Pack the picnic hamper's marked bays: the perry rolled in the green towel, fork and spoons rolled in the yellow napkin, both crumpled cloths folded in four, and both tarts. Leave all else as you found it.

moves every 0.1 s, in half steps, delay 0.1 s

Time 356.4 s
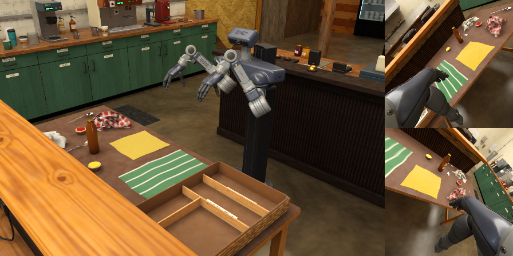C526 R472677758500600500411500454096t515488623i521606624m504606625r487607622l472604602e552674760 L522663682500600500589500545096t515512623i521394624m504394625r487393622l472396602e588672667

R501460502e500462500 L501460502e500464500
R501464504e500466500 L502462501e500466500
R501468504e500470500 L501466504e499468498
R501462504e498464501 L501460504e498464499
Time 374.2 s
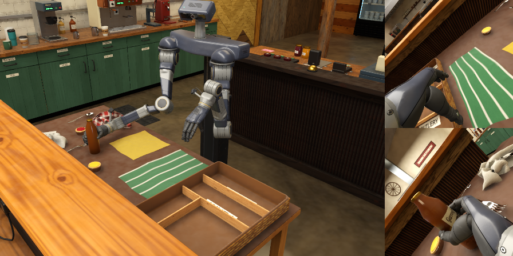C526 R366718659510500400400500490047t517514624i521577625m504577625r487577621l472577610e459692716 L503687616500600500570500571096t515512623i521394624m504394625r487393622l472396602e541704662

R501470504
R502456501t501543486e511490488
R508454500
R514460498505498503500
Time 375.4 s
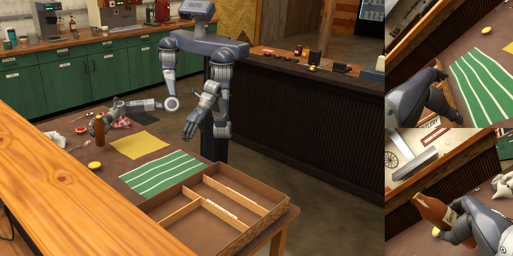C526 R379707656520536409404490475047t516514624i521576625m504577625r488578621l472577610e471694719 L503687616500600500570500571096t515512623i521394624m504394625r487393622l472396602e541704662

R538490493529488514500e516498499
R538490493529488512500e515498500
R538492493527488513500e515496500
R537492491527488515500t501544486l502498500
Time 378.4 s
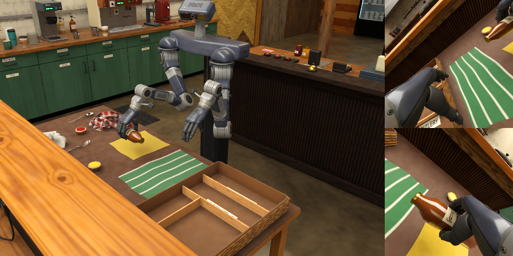C526 R420706646501600500430500428047t516514624i522576625m504577626r488578621l472578609e487687716 L503687616500600500570500571096t515512623i521394624m504394625r487393622l472396602e541704662

B495517500
B491529500
R511492497501500502500 B488538500
B485546499
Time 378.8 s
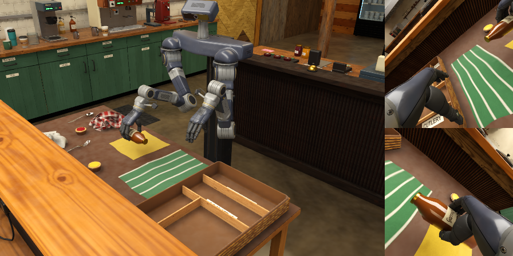C526 R428706643501600500430501428047t515514624i522576625m504577626r488578621l472578609e494687713 L510687612500600500570500571096t515512623i521394624m504394625r487393622l472396602e548704659

B484552499
Rt500544486l501497500 B483555499
B483555500
B484552500
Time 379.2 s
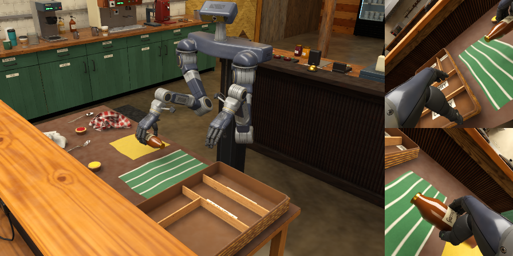C526 R451706631500600500430500429047t515514624i522576625m504577625r488578621l473577609e514687702 L533687600500600500570500571096t515512623i521394624m504394625r487393622l472396602e568704648

R499496504 B486547500
B488540499
B491532499
B494521500
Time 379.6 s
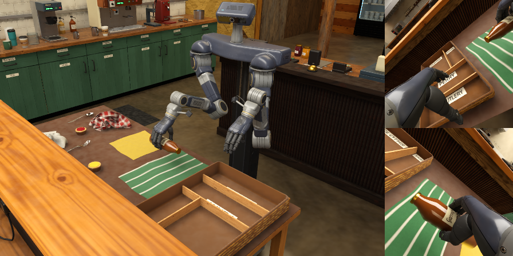C526 R469706621500600500430500429047t515514624i522576625m504577625r488578621l473577609e534687691 L551688590499600500570500571096t515512623i521394624m504394625r487393622l472396602e588703637

B497509500
hold
hold
hold
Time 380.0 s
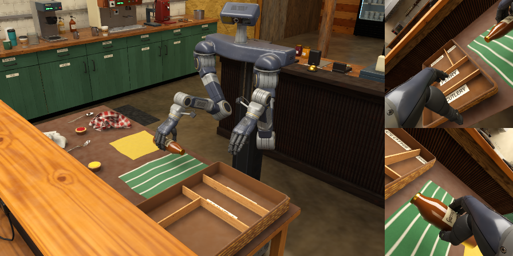C526 R472706620500600500430500429047t515514624i522576625m504577625r488578621l473577609e539687689 L554687589500600500571500571096t515512623i521394624m504394625r487393622l472396602e593703634

hold
hold
hold
hold
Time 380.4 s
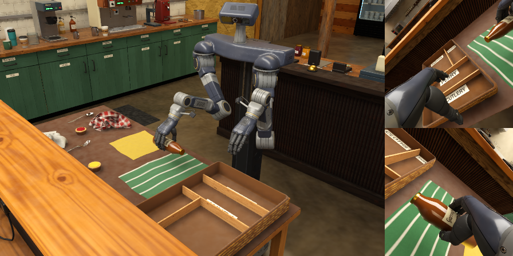C526 R472706619500600500430500429047t515514624i522576625m504577625r488578621l473577609e539687689 L555687588500600500571500571096t515512623i521394624m504394625r487393622l472396602e593704635

hold
R501524504 L490504516500506500500t500498501i500502501m500502500r500503500l500502501
R507552502500498500500 L485510526500512500500t500490501i500510501m500511500r500511500l500508504
R509564502 L481514529500516500500t500489501i500511501m500512500r500512500l500508504
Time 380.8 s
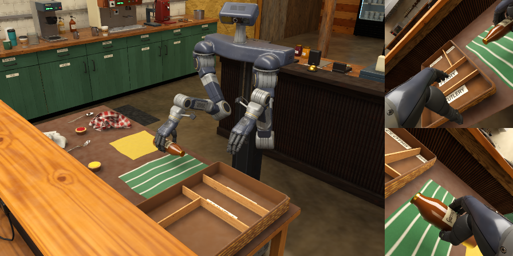C526 R473711619500600500430500428047t515514624i522576625m504577625r488578621l473577609e539688690 L553688590500600500573500569096t515510624i521396625m504395625r488395622l472397603e593704635

R507562502498498501500 L481514529500516500500t500487500i500512500m500512500r500512500
R507562502498496501500 L481514529498514501500t500488500i500511500m500512500r500512500l501506503
R507560502e499516523 L481512529498514501500t500488500i500511500m500512500r500512500l501513503
R503548503e500510515 L482512531500514500500t500486500i500511500m500512500r500512500l500518502
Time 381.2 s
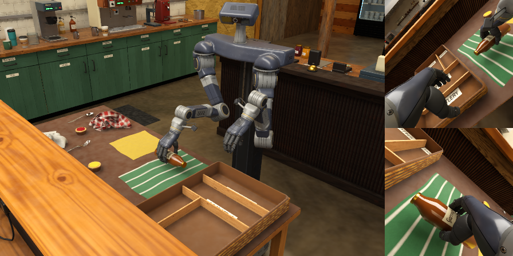C526 R474726619500600500432500427047t515514624i522576625m504577625r488578621l473577609e538694697 L549692596500600500580500560066t515494624i521413626m504412625r488412622l472407608e593706641

R502534501e497506511 L481514529500514500500t500488500i500511500m500512500r500512500l500514501
R501520502e496504507 L481514529500514500500t500490500i500512500m500512500r500511500l500510500
R501508504e499502502 L481512529500516500500t500498500i500502500m500501500r500505500l500503500
R499502504 L481512529500516500500t501484497i500509498m500504499r500504500l500503500
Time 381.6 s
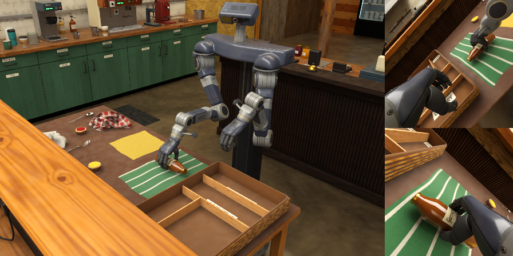C526 R474734619500600500432500427047t515514624i522576625m504577625r488578621l473577609e537696701 L544695602500600500587500549038t515480624i521427626m504427625r488428622l473426609e592707648

R501502502 L483512526500514500500t500497500i500503500m500503500
L489506518t500497500i500503500m500502500
Lt501486496i500509498m500506499
Lt500502500i500499500m500501500
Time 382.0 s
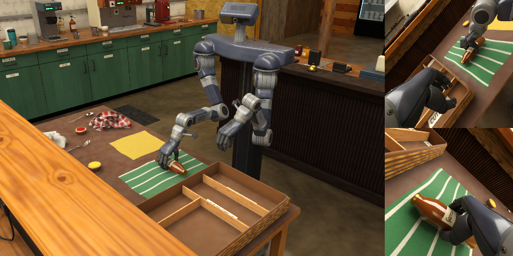C526 R475734619500600500432500427047t515514624i522576625m504577625r488578621l473577609e537696701 L541697606500600500590500543028t515474624i521431625m504429625r488430622l472427609e592708650

Lt499506501i500497501
hold
Rt501544485m501486496r500494500l499497500
L501500502
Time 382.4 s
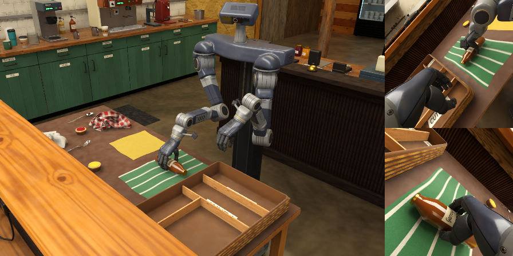C526 R474734619500600500432500427047t515514624i522576625m505577625r488578622l472577609e537696701 L541697606500600500590500543031t515476624i521430626m504430625r488430622l472427609e592708650

hold
L502500501
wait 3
R501500504t499524496i499488498m500493498r500497500l500498500
Rt499500500i500499500m500499500r500499500l500500501
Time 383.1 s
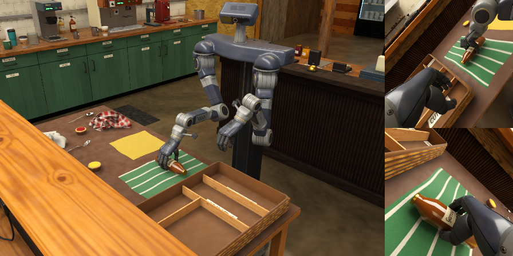C526 R474734619500600500432500427048t515514624i522576625m505577625r488578622l472577609e537696701 L542697605500600500590500543031t515476624i521430626m504430625r488430622l472427609e592708651

Rt500499500i500501500m500501500r500501500l500502500
R499500502t500498500i500503500m500503500r500503500l500503500
Rt500498500i500504500m500504500r500505500l500504499
Rt500494499i500507500m500508500r500508500l500508500
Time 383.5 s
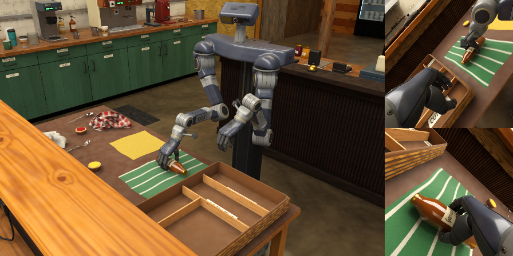C526 R475735619500600500432500427054t516510625i521579626m505579625r488580622l472580609e537697701 L542697605500600500590500543031t515476624i521430626m504430625r488430622l472427609e592708651

Rt500488499i500514500m500514500r500515500l500511499
Rt500488500i500514500m500514500r500514500l500511498
Rm499509500r500508499
Rt500498501l500505498
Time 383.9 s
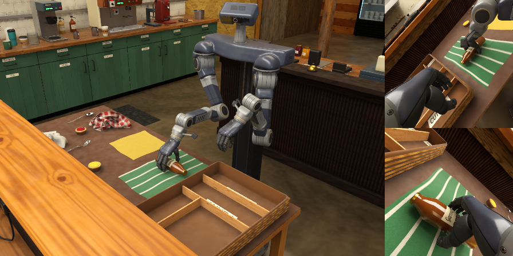C526 R474735619500600500432500427081t515498624i521594626m505594626r487596622l472593608e537696701 L542697605500600500590500543031t515476624i521430626m504430625r488430622l472427609e592708651

hold
Rt500501500l500502499
hold
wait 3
R501496502
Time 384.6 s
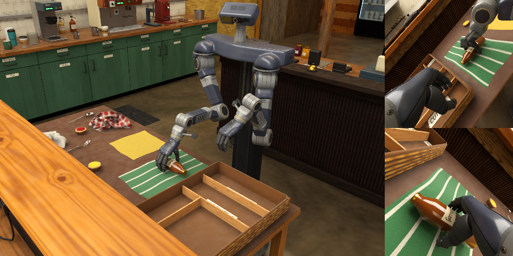C526 R474735619500600500432500427083t515498624i522595626m504596626r487596621l472597606e537696701 L542697605500600500590500543031t515476624i521430626m504430625r488430622l472427609e592708651

hold
hold
hold
R501474504 L487508512500506500500
R499450504 L475516520500510500500
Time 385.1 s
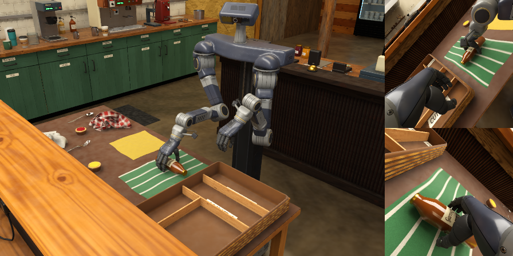C526 R474734619500600500432500427083t515498624i522595626m504596626r487596621l472597606e537696701 L542697605500600500590500543031t515476624i521430626m504430625r488430622l472427609e592708651

R501444510 L472518523500512500500
R503452522500498500500 L473518523498512501500
R508462539500486500500 L473518523498510501500
R511472557500476500500e497518532 L472518523500510500500
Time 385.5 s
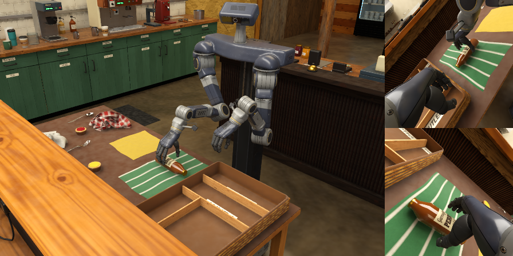C526 R475723621500600500432500426083t515498624i522595626m504596626r487596621l472597606e538695699 L536702609500600500593500536031t515476624i521430626m504430625r488430622l472427609e592708655

R511482570500472500500e493526546 L472518523500512500500
R511488572500472500500e485528553 L475516522500512500500
R508494548502482499500 L485508513
L495502506
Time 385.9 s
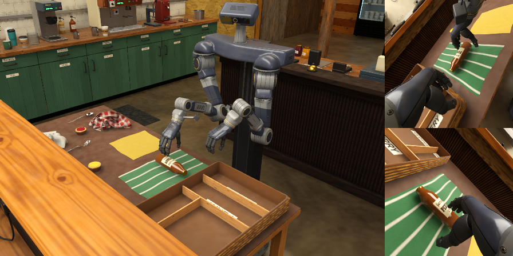C526 R477719635500600499448499414083t515498624i521595626m504596626r487596621l472597606e536701710 L530706614500600500596500527031t515476624i521430626m504430625r488430622l472427609e592708657

R501500502
hold
hold
hold
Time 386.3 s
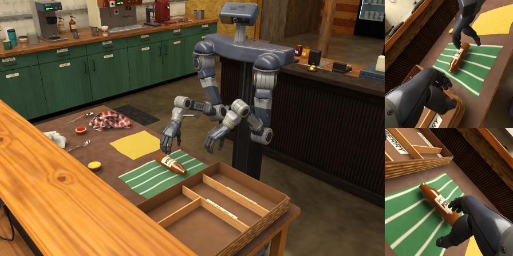C526 R478719637500600500451500413083t515498624i521595626m504596626r487596621l472597606e536701711 L529706614500600500596500527031t515476624i521430626m504430625r488430622l472427609e592708658

R507510523498490501500t500508500i500492500m500492500r500491500l500483503 L486518517500504500500
R515520542498480501500t500512500i500489500m500489500r500487500l500480503 L471538528500506500500
R516522547500478500500t500511500i500489500m500488500r500487500l500483502 L466544533498508501500
R516520547499478498500t500511500i500489500m500488500r500487500l500495500 L468544533498508501500
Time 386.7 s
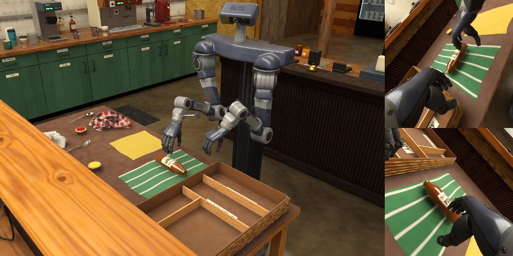C526 R480722642500600500459499409065t515507625i521586626m504587626r488586621l473579609e531706722 L525712618500600500597500524031t515476624i521430626m504430625r488430622l472427609e594708664

R516522547499478498500t499510500i500489500m500488500r500488500l500495500 L469546530500506500500
R516522545500476500500t499510500i500488500m500488500r500490500 L472548525500506500500
R514520540500476500500t500509500i500494500m500494500r500495500 L481550518
R515522535500480500500t500503500i500496500m500496500r500498500e428490580 L488548514
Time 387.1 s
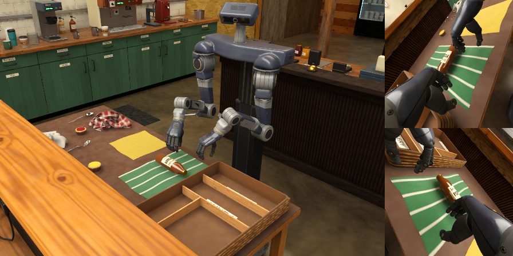C526 R483726651500600499474499403041t515517625i521574626m504573626r488573621l473574609e519708738 L519721623500600500598500519031t515476624i521430626m504430625r488430622l472427609e595708668

R512524526500488500500t500504500e450486561 L495542510
R507524517t500504499i499496499m500498499e465488542 L499536504
R504522507t500502500i500499500m500500499e478492525 L500530500
R503522503e488494514 L502522499
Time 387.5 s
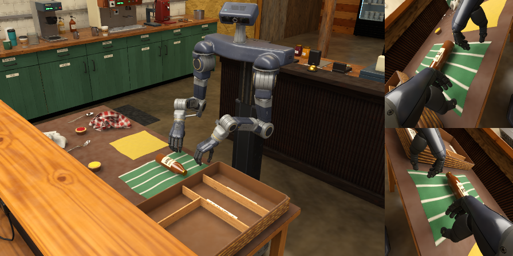C526 R485731657500600500484500401031t515523624i521570625m504569626r488571621l473573609e507706753 L517731625500600500598500519031t515476624i521430626m504430625r488430622l472427609e597707674

R502518501i500501500m500501500e492496509 L502516499
R501514502e495496506 L502514501
R500510500500500500500e497498503 L502512501
R502510501 L501508502
